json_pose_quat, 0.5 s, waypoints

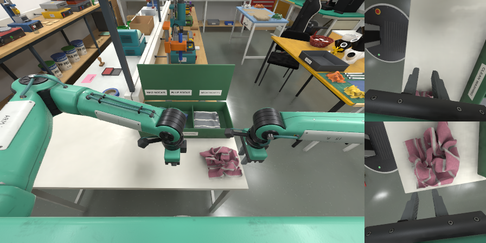R 390 -242 124, 1 0 -100, 100 -1 1, 28. L 379 30 135, 1 1 -100, 100 -1 1, 26. Base. Head 0 49. Camera 133 -1 635, 66 0 -75, 0 -100 0
{"right": {"position": [0.390, -0.242, 0.124], "rotation": [0.002, 0.712, 0.702, 0.005], "gripper": 0.028}, "left": {"position": [0.379, 0.030, 0.135], "rotation": [0.001, 0.709, 0.705, 0.007], "gripper": 0.026}, "base": [0.000, 0.000, 0.000], "head": [-0.001, 0.849]}

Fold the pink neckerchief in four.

{"right": {"position": [0.359, -0.257, 0.080], "rotation": [0.001, 0.712, 0.702, 0.003]}, "left": {"position": [0.358, -0.060, 0.096], "rotation": [0.003, 0.709, 0.705, 0.006]}}
